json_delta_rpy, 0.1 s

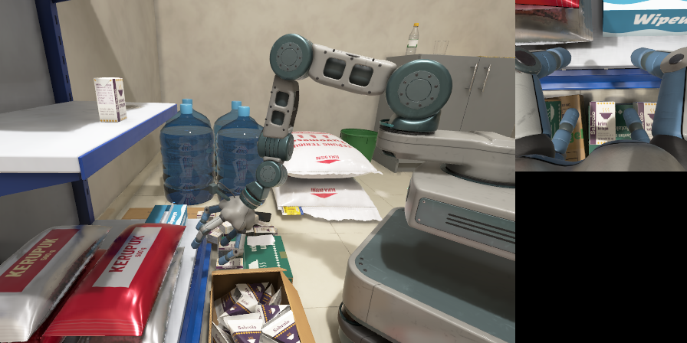R 594 294 192, 44 42 -79, 9 -90 -43, 103, tips 0 -61 157, 61 0 158, 0 61 158, -60 0 157. Camera 73 735 644, 60 -73 -33, -76 -65 4

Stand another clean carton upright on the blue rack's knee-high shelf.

{"arm": {"position": {"x": 0.1, "y": -0.1, "z": -5.4}}}
